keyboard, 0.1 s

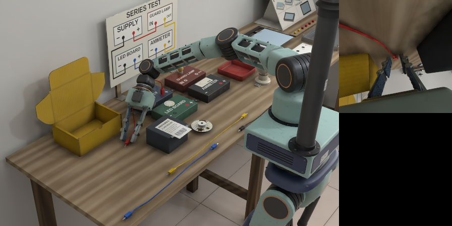R -152 1067 1493, -27 64 -72, 93 0 -36, 30. Base. Camera 1090, 0 54 84, 100 0 0

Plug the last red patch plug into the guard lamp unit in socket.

> x10
